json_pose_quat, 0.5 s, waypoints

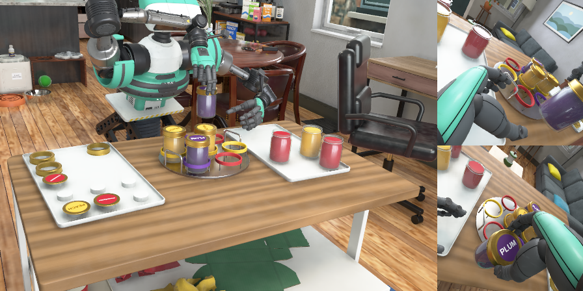R 432 -26 181, 1 -1 -100, 94 -35 1, 64, tips 16 8 125, 23 88 126, 6 87 126, -10 43 56, -22 42 51. L 485 72 83, -20 -95 -25, -98 21 -2, 83, tips 15 2 124, 21 -96 125, 4 -95 126, -13 -96 122, -28 -95 107. Base. Camera 1612 -965 580, -71 60 -37, 63 77 6
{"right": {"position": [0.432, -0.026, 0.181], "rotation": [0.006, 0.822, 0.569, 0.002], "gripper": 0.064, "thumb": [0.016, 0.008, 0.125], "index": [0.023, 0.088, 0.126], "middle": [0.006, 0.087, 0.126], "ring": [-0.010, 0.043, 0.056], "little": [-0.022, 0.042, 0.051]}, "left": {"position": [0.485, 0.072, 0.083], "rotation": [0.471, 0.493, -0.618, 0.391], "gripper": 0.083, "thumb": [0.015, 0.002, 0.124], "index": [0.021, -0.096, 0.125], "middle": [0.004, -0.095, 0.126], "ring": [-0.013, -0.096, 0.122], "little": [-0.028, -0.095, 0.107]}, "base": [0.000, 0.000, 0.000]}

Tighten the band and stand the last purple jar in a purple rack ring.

{"right": {"position": [0.474, -0.132, 0.188], "rotation": [0.009, 0.841, 0.542, 0.003], "gripper": 0.049, "thumb": [0.015, 0.032, 0.122], "index": [0.022, 0.076, 0.126], "middle": [0.006, 0.077, 0.124], "ring": [-0.011, 0.042, 0.056], "little": [-0.021, 0.042, 0.051]}, "left": {"position": [0.602, 0.147, 0.102], "rotation": [0.409, 0.585, -0.528, 0.460], "middle": [0.004, -0.096, 0.126], "little": [-0.028, -0.097, 0.107]}}
